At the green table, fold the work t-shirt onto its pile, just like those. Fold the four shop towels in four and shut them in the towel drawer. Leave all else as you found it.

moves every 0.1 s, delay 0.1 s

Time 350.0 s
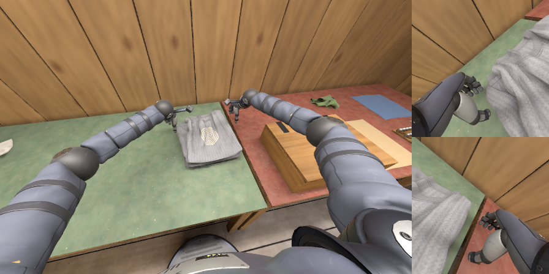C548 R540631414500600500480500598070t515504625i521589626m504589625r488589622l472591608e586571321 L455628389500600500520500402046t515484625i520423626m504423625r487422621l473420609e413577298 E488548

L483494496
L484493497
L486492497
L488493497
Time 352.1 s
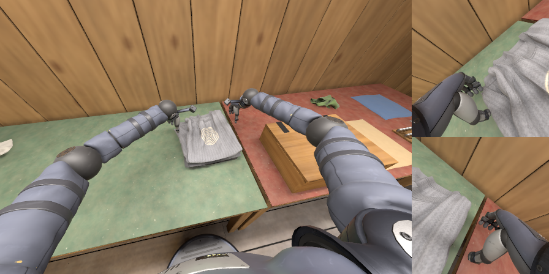C548 R540631414500600500480500598070t515504625i521589626m504589625r488589622l472591608e586571322 L461629389500600500520500402046t515484625i520423626m504423625r487422621l473420609e417577300 E488548

L507513501
L502512500
L500509500
L500505500
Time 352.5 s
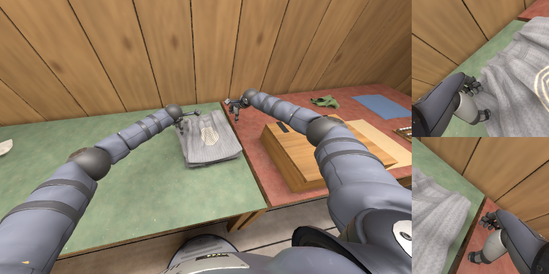C548 R540631414500600500480500598070t515504625i521589626m504589625r488589622l472591608e586571322 L464634389500600500520500402046t515484625i520423626m504423625r487422621l473420609e421580300 E488548

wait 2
Lm500500501
hold
L500501500
L500503500
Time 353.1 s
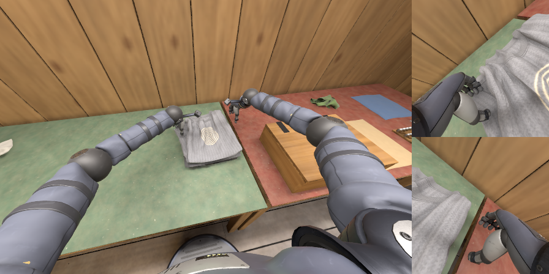C548 R540631414500600500480500598070t515504625i521589626m504589625r488589622l472591608e586571322 L465635389500600500520500402046t515484625i520423626m504423626r487422621l473420609e421580300 E488548

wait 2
Li501500500
L500502500m500499500
L501502500
L504502500
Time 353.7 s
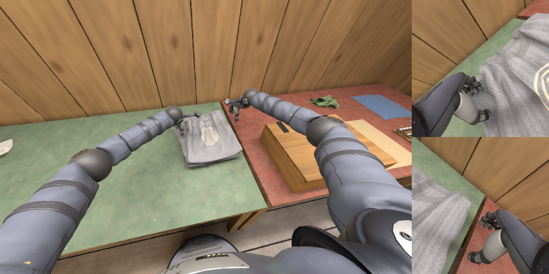C548 R540631414500600500480500598070t515504625i521589626m504589625r488589622l472591608e586571322 L465636389500600500520500402046t515484625i521423626m504423625r487422621l473420609e421580300 E488548

L508501501m500499500
L512501502t501501500
L514501503t501501499
L514501503
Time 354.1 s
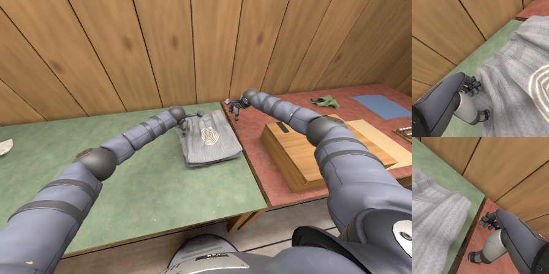C548 R540631414500600500480500598070t515504625i521589626m504589625r488589622l472591608e586571322 L469636390500600500520500402047t514484624i521423626m504422625r487422621l473420609e425580301 E488548

L511502502t502500500
L508501501t502500500
L505501501
Lt503499500i499500500
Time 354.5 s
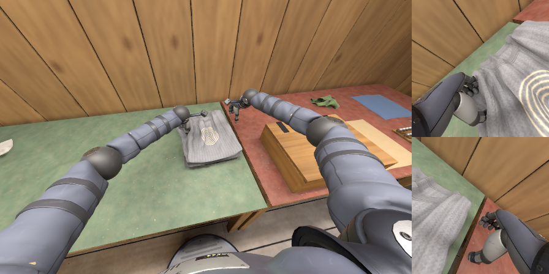C548 R540631414500600500480500598070t515504625i521589626m504589625r488589622l472591608e586571322 L472636391500600500520500402047t514484624i521423626m504422625r487422621l473420609e428580302 E488548

L502501500
L502501500
Lt502499501
Li501500500
hold
L501500500
L501496500
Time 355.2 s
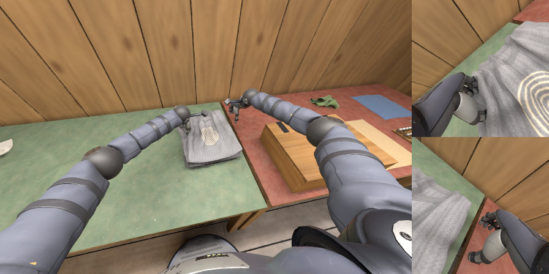C548 R540631414500600500480500598070t515504625i521589626m504589625r488589622l472591608e586571322 L472636391500600500520500402046t515484625i521423625m504422625r487422621l473420609e428580302 E488548

L500491500e497493502
L497486500m501500500
L493485501t499500500m500501500
L490486502
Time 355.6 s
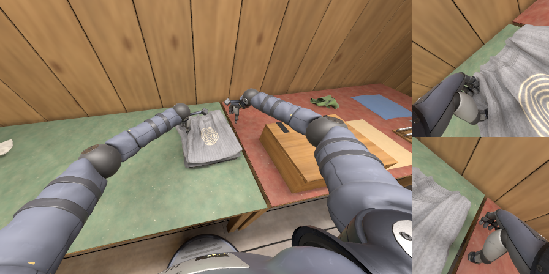C548 R540631414500600500480500598070t515504625i521589626m504589625r488589622l472591608e586571321 L472633391500600500519500402046t517483625i521423626m504422625r487422621l473420609e427578302 E488548

L487488503
L486490503
L485491504
L486490504
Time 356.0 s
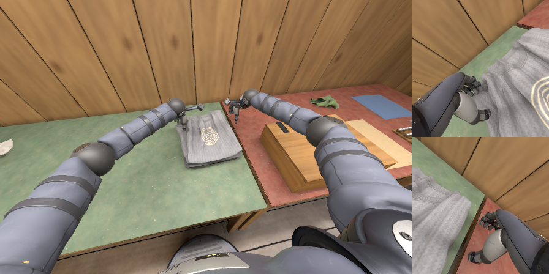C548 R540631414500600500480500598070t515504625i521589626m504589625r488589622l472591608e586571321 L467628392500600500520500402045t515483625i521423626m504423625r487422621l473420609e424576302 E488548

L487490504
L488491504
L490493504
L494495503
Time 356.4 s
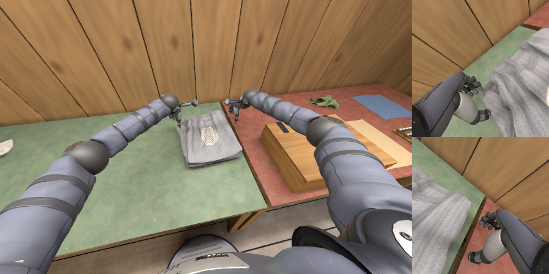C548 R540631414500600500480500598070t515504625i521589626m504589625r488589622l472591608e586571322 L461624394500600500519500402045t515483625i521423625m504423625r487422621l473420609e421574302 E488548

L496497502
hold
hold
hold
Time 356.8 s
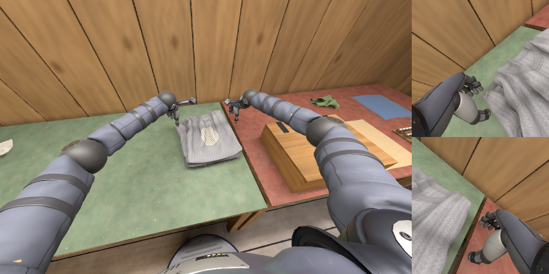C548 R540631414500600500480500598070t515504625i521589626m504589625r488589622l472591608e586571322 L459622395500600500519500402045t515483625i521423625m504423625r487422621l473420609e420573302 E488548

L502499500501503500500t500499500i500501500r500505500l500505500
L505497501503507501500t500490498i500505499m500502499
L507497502504511501500t500496500i500504500m500503500r500503500l500502500
L508497503505513500500t500492499i500504500r500501500l500502500
L508497503505514500500t501483496i499510498m500506499l500501500
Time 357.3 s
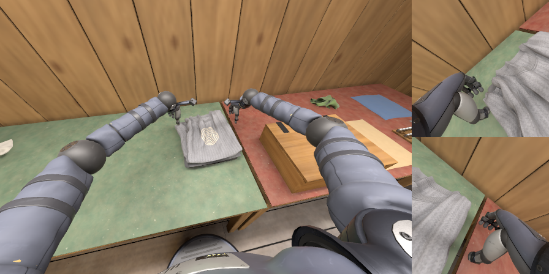C548 R540631414500600500480500598070t515504625i521589626m504589625r488589622l472591608e586571322 L461621395499600504510504401037t516477624i521426625m504425625r487427621l473424609e419573301 E488548

L509498503505515500500t500499500i500501500m500501500
L509499503505515499500t499506501m500501500e493500498
L508499503505515499500m500499501
L507498503505515499500
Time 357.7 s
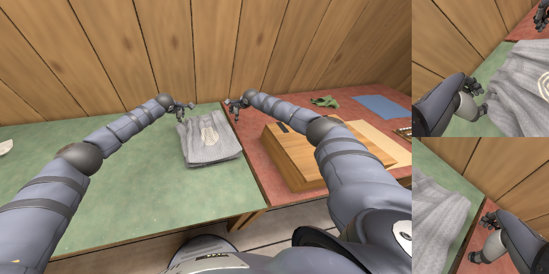C548 R540631414500600500480500598070t515504625i521589626m504589625r488589622l472591608e586571322 L465620397502599512486512402032t515475624i521429625m504428625r487427621l473425609e416574300 E488548

L507499502505515499500
L507500502504515498500
L507501503504515498500
L506501503505514498500
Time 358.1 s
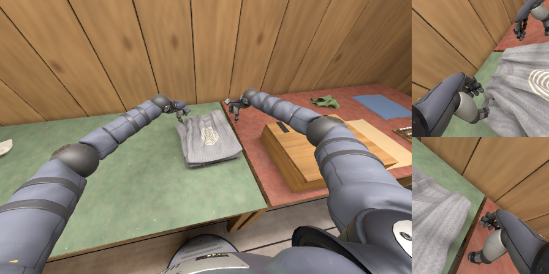C548 R540631414500600500480500598070t515504625i521589626m504589625r488589622l472591608e586571322 L469620398507598517465519408036t515478624i521428625m504427625r487427621l473425609e415575300 E488548

L506502503505514498500
L505503503504515498500
L505504502503515497500
L505506502504515497500
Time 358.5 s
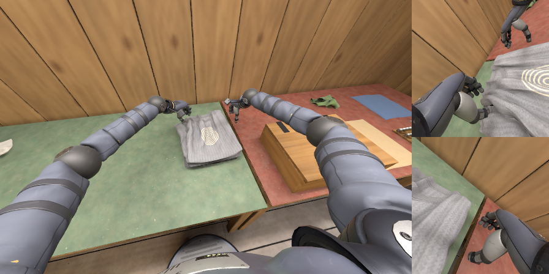C548 R540631414500600500480500598070t515504625i521589626m504589625r488589622l472591608e586571322 L471620400513597521449525417036t515478624i521428625m504427625r487427621l473425609e416577299 E488548

L504508503504514498500
L503513502503510498500
L502517501501506499500
L501518500
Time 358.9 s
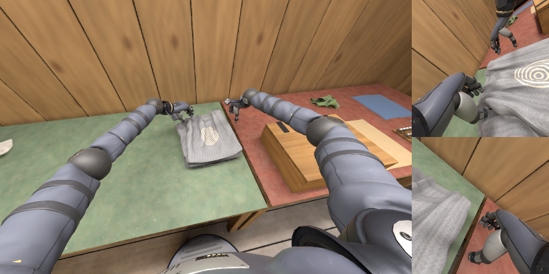C548 R540631414500600500480500598070t515504625i521589626m504589625r488589622l472591608e586571321 L473624401521595522436531429036t515478624i521428625m504427625r487427621l473425609e421580300 E488548

L500516500
L500512500501500500500
L500507500
L500504499
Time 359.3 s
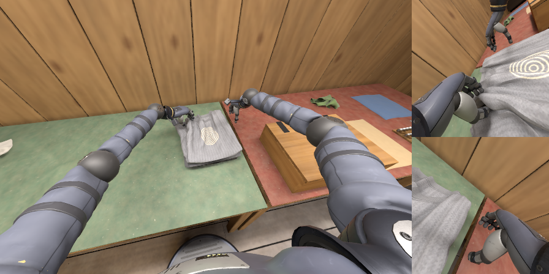C548 R540631414500600500480500598070t515504625i521589626m504589625r488589622l472591608e586571321 L474631401521595522434531431036t515478624i521428625m504427625r487427621l473425609e425583300 E488548

hold
hold
hold
Lt500494500i500505500m500505500r500505500l500505500
hold
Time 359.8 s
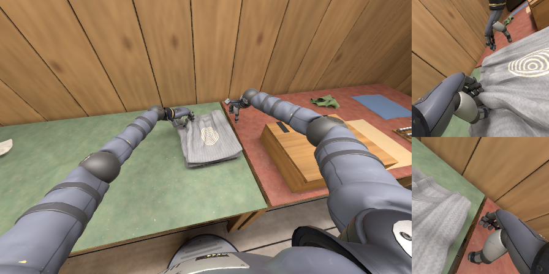C548 R540631414500600500480500598070t515504625i521589626m504589625r488589622l472591608e586571322 L474632401521595523434531431034t515478624i521429625m504428625r487428621l473426609e425583300 E488548

Lm500505500r500505500l500505500
Lt500496500i500505500m500505500r500505500l500505500
Lt500496500i500505500m500505500r500505500l500505500
Lt500496500i500505500m500505500r500505500l500505500
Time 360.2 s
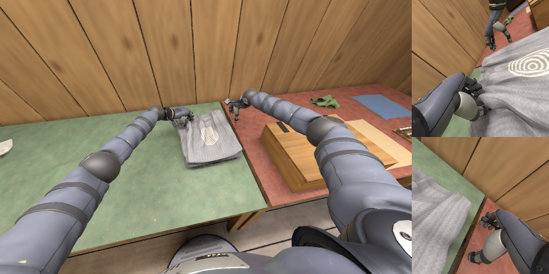C548 R540631414500600500480500598070t515504625i521589626m504589625r488589622l472591608e586571322 L474632401521595523434531431023t515472624i521435625m504434625r487434621l472432609e425583300 E488548

Lt500496500i500505500m500505500r500505500l500505500
Lt500496500i500505500m500505500r500505500l500505500
Lt500496500i500505500m500505500r500505500l500505500
Lt500496500i500505500m500506500r500505500l500506500
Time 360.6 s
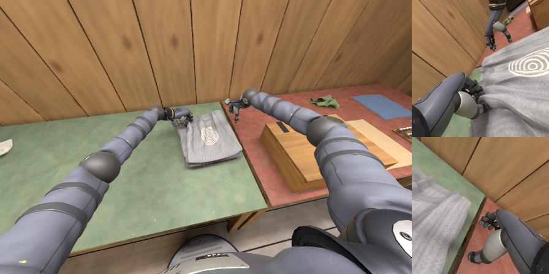C548 R540631414500600500480500598070t515504625i521589626m504589625r488589622l472591608e586571322 L474632401521595523434531431011t515467624i521441626m504441626r487441622l472439609e425583300 E488548

Lt500495500i500506500m500506500r500505500l500506500
L500500500t500495500i500506500m500506500r500505500l500506500
Lt500494500i500507500m500506500r500505500l500506500
Lt500493499i500507498m500506499r500505500l500506500
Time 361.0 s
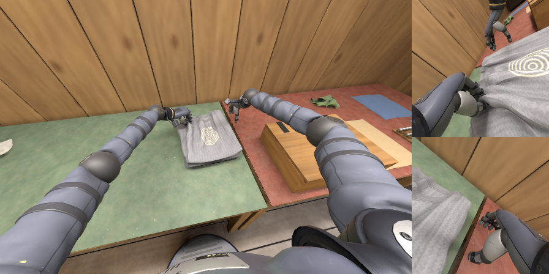C548 R540631414500600500480500598070t515504625i521589626m504589625r488589622l472591608e586571322 L474632401521595523434531431004t515464625i522445626m504446626r487446622l472445609e426583300 E488548

Lt500491499i499508498m500507499r500505500l501505500
Lt501487496i499508497m500505497r500505500
Lt503473490i498513495m501508496
Lt505462482i497521490m502511493
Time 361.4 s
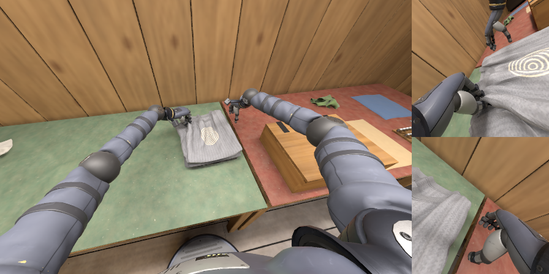C548 R540631414500600500480500598070t515504625i521589626m504589625r488589622l472591608e586571322 L474632401521595523434531431001t514464626i522448626m503449627r487452622l473451610e426583300 E488548

Lt505460480i497523489m502512493
hold
Lm498513493
hold
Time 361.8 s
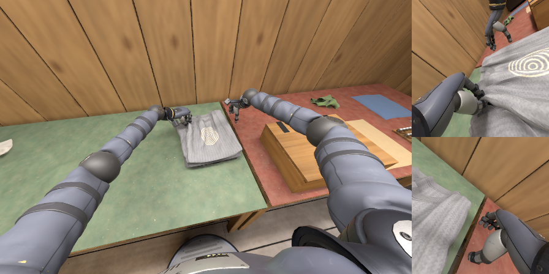C548 R540631414500600500480500598070t515504625i521589626m504589625r488589622l472591608e586571322 L474632401521595523434531431001t515463626i522448626m508448627r487453622l473451610e426583300 E488548

hold
hold
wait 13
L498497500
L496494499501500499500
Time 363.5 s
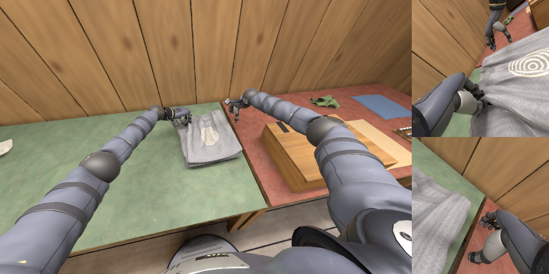C548 R540631414500600500480500598070t515504625i521589626m504589625r488589622l472591608e586571322 L474632401521595523434531431000t515463626i522448626m506448627r487453622l473451610e426583300 E488548

L494491498
L491490497502500498500
L488492497502500498500
L485498497502500498500
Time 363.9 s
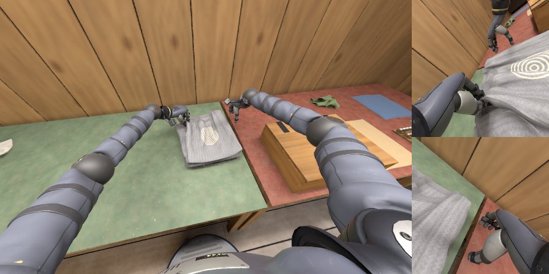C548 R540631414500600500480500598070t515504625i521589626m504589625r488589622l472591608e586571321 L471628400523594525435534432000t515463626i522448626m506448627r487453622l473451610e421584298 E488548

L486500497502500498500e488503494
L486501497502500498500e489503494
L486502497502500498500e490504494
L485503497502500498500
